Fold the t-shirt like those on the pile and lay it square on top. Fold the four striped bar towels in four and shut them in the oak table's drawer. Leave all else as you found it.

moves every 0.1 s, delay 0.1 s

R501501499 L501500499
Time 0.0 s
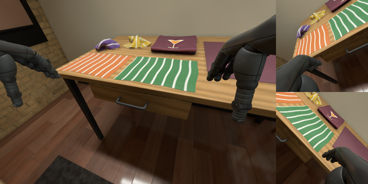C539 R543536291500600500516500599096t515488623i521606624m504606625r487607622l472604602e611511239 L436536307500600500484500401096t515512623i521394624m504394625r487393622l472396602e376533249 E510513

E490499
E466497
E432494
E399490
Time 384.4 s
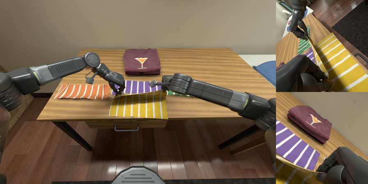C549 R541618356500598519502481598000t514542625i521550626m504549626r488547622l472549609e613577287 L476619353501600500400501500000t515462626i521446627m501449627r488453622l472451609e402558297 E500546

R501513477510500500500 L498513481
R501515477509501500500 L498514482
R501516478508500500500 L498515482
R501517479508500500500 L498516483
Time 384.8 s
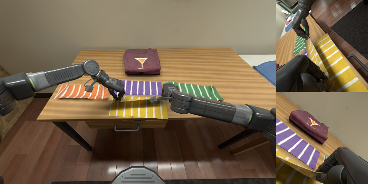C549 R541623348500595532502468595000t514541625i521550625m504549626r488547622l472549609e616582282 L476624346501600500400501500000t515462626i521446627m501449627r488453622l472451609e399560295 E500546

R501518480507500500500 L498517483
R500519481507501500500e502512490 L498518484e494501495
R501520483507501500500 L498519485
R501519485507500500500 L498518487
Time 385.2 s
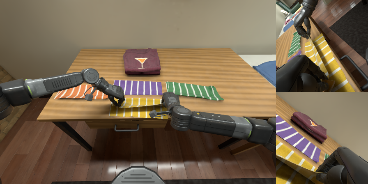C549 R541629341501591541502459591000t514541625i521550625m504549626r488547622l472549609e617587277 L476630339500600500400500500000t515462626i521446627m501449627r488453622l472451609e396562293 E500546

R501518487506500500500 L498517489
R501514490504500500500 L499514492
R501510493503500500500 L499510494
R501506496 L499507496
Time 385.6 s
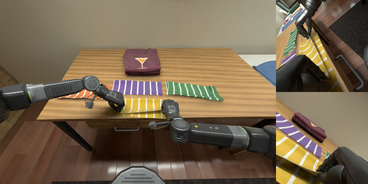C549 R541635337500588547502453588000t514541625i521549625m504549626r488547622l472549609e617591274 L476636335501600500400501500000t515462626i521446627m501449627r488453622l472451609e396564292 E500546

hold
hold
hold
R501501496 L498502497
R501501493 L498502495
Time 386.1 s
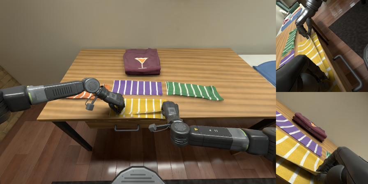C549 R541636336501588548501452588000t514541625i521549625m504549626r488547622l472549609e617591274 L476637335501600500400501500000t515462626i521446627m501450627r488453622l472451609e395565291 E500546

R501502490 L498502493
R501502491 L498502494
R501502494 L499502496
R501501497 L499502498
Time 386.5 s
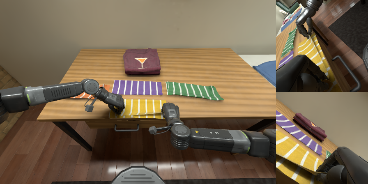C549 R541636333500588548501452588000t514541625i521549625m504549626r488547622l472549609e617592272 L476637333501600500400501500000t515462626i521446627m501450627r488453622l472451609e394565291 E500546

hold
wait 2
Rt504527488i498487494m500493496r499502500l500502500 L497503499t503471487i499516493m503508495r499497500l499497500
R501500499t502509495i499500499m500505499r499511501l498509501 L496504499t501492496i500497500m502494499r498487502l497487502
R501498499t501488499i500515501m500514500r499523502l499520501 L495503499t500516499i500480500m501474501r498471501l498474502
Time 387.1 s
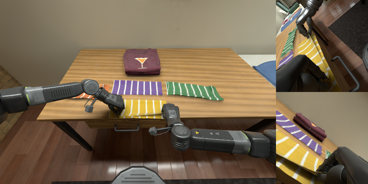C549 R541636332500588548501452588000t513542625i520550626m504549626r487548622l472550609e617592272 L476637332501600500400501500000t516461626i522446627m502449627r487452622l472450609e394565290 E500546

R502497500t502480500i501518501m501518500r500517500l500522500 L495503500t499527499i499476499m500475499r499471500l500473500
R501496500t500476501i501519499m501516500r501509499l502515499 L495502500t499529500i499477497m502480498r501479499
R500496499t500487501i500511499m500512500r501506498 L496502500t499516500i499481497m502484497r502490498
R500496499t500496500i500504499m500506500l501503499 L496501500i499487497l502494499
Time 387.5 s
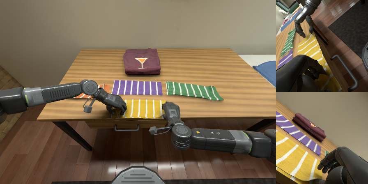C549 R541634333501588548501452588031t515523624i521570626m504568625r487567622l472572610e618591272 L474638332500600500400500500048t515485624i521422625m504423625r486421622l471422610e393565289 E500546

R500496498t500501500e501495503 L497501500i500497500m500496500
R500496496l500501500 L497500500i500504501m500502501
R500497495 L496501500i500506502
R500498493 L496501499i500504501
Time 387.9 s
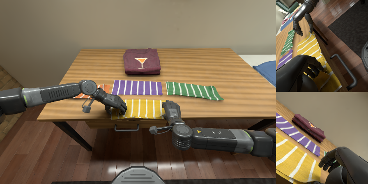C549 R541632332501588548502452588035t515522624i521571625m504572625r488572621l472574609e618590273 L473638333500600500400500500056t515488625i521416625m504418625r488419621l473417610e393565289 E500546

R500498491 L496501499
R500498490 L496501499
R500498489 L496501499i500501500
R500497488 L497500499
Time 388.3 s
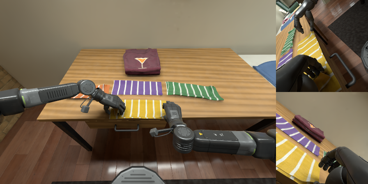C549 R541631329501588548502452588034t515522624i521571625m504572625r488572621l472574609e619591272 L471638333500600500400500500054t515488625i521418625m504419625r488419621l473417610e392565288 E500546

R500494488 L498499499i501502500
R500490490498500500500 L498497500
R500485493494500500500 L498494500i500501500
R500478496490501500500e501484512 L499489500e498489500
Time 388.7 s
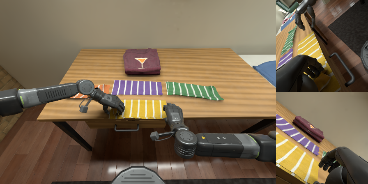C549 R541628324501589546502454589034t515522624i521571625m504572625r488572621l472574609e620590271 L470637333500600500400500500053t515488625i522420625m504419625r488419621l473417610e391564287 E500546

R501472498487500500500e501478516 L500484500i500499500
R505468500485500500500e505473514 L500478500i500499500
R509471501484500500500e507472510 L500476499
R507481500490500500500 L500482499
